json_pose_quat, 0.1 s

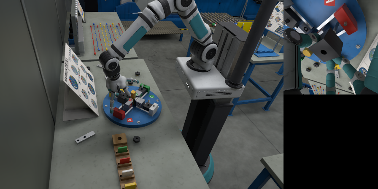R 525 108 150, -23 -22 -95, 71 -70 -1, 29, tips 0 -44 146, 111 -36 130, 5 9 144, -8 10 143, -111 -36 130. Base. Camera 602 956 835, -17 -76 -62, -98 16 8
{"arm": {"position": [0.525, 0.108, 0.150], "rotation": [0.059, 0.911, 0.380, -0.151], "gripper": 0.029, "thumb": [0.000, -0.044, 0.146], "index": [0.111, -0.036, 0.130], "middle": [0.005, 0.009, 0.144], "ring": [-0.008, 0.010, 0.143], "little": [-0.111, -0.036, 0.130]}, "base": [0.000, 0.000, 0.000]}

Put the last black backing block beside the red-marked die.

{"arm": {"position": [0.526, 0.109, 0.147], "rotation": [0.055, 0.911, 0.380, -0.152], "gripper": 0.014, "thumb": [0.000, -0.014, 0.133], "middle": [-0.003, -0.015, 0.125], "ring": [-0.002, -0.009, 0.130]}}
